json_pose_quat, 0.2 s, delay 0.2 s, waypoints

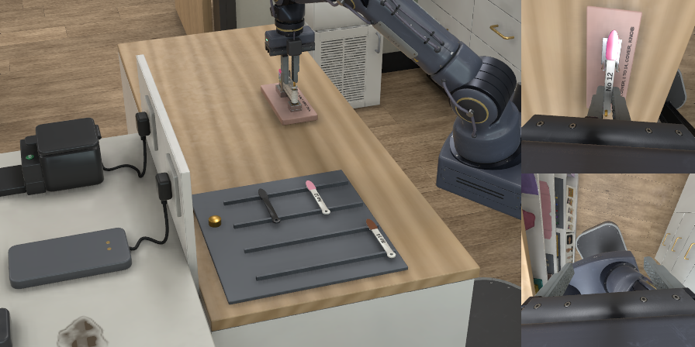R 251 -170 281, 0 0 -100, -31 -95 0, 110. L 567 204 86, 0 0 -100, -54 -84 0, 11. Base. Camera -666 1672 1000, 57 -63 -53, -75 -66 -2
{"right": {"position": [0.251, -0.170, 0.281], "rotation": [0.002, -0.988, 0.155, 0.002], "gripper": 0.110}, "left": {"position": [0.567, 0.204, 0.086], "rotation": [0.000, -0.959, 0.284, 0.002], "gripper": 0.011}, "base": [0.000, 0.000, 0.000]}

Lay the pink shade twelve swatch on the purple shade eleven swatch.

{"right": {"position": [0.251, -0.169, 0.281], "rotation": [0.001, -0.989, 0.150, 0.001]}, "left": {"position": [0.567, 0.205, 0.082], "rotation": [-0.001, -0.958, 0.285, 0.004], "gripper": 0.018}, "base": [0.000, 0.000, -0.001]}
